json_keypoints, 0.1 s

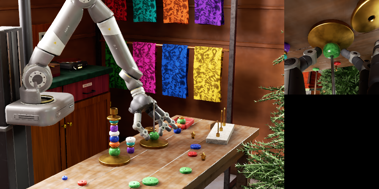R 533 112 51, 42 -27 -86, 64 77 7, 47, tips 0 -36 176, 30 108 170, 0 34 178, -30 98 175. Camera 934 -1740 669, -23 95 -23, 97 24 0
{"arm": {"points": [481.8, 144.6, 154.7, 511.2, 86.2, 48.6, 554.0, 137.5, 53.4], "thumb": [0.0, -36.5, 175.6], "index": [30.3, 107.8, 170.5], "middle": [0.0, 33.7, 177.8], "ring": [-30.3, 98.4, 175.3]}}

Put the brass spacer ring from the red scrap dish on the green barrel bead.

{"arm": {"points": [481.8, 144.8, 160.1, 509.3, 84.0, 53.8, 556.1, 140.1, 59.0], "thumb": [0.0, -39.4, 175.6], "index": [30.3, 118.2, 162.7], "middle": [0.0, 37.5, 177.8], "ring": [-30.3, 118.8, 162.2]}}
